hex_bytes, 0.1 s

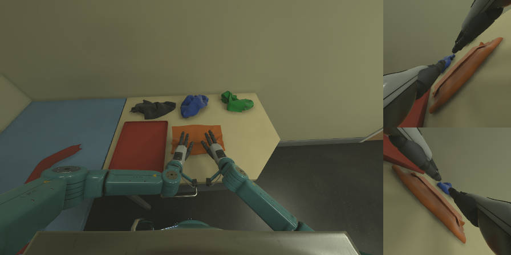R 98 620 329, -8 91 40, -19 -40 90, 29, tips 56 104 74, 27 143 97, 4 153 102. L -40 621 321, 4 91 40, -9 41 -91, 30, tips 55 -104 74, 27 -144 97, 4 -153 102. Base. Head 0 52. Camera 1428, 0 78 62, 100 0 0

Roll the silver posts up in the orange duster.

8057CC82D800800800B1980080080080080080080080080080283482B800800800B17800800800800800800800800800800800800800800
